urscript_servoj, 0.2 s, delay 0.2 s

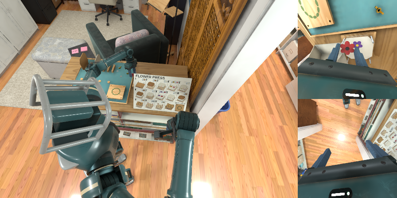R joints 147 41 -114 102 -47 98 -125, 373 -187 1322, 0 0 -100, 0 100 0, 110. L joints 29 64 -16 71 79 -100 -64, 420 522 979, -3 -27 -96, 82 55 -17, 44. Torso joints 497. Base. Camera 190 -299 1952, 22 47 -85, 91 -41 1
servoj([2.5621, 0.7203, -1.9883, 1.7821, -0.8222, 1.7147, -2.1830]) # right
rq_move(0) # right
servoj([0.4981, 1.1198, -0.2814, 1.2369, 1.3773, -1.7416, -1.1101]) # left
rq_move(153) # left
set_torso([0.497])
set_base([0.000, 0.000, 0.0000])

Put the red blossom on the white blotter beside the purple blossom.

servoj([2.5624, 0.7209, -1.9882, 1.7831, -0.8216, 1.7144, -2.1824]) # right
servoj([0.7957, 0.8773, -0.5003, 1.0825, 1.0321, -1.7080, -0.9456]) # left
rq_move(158) # left
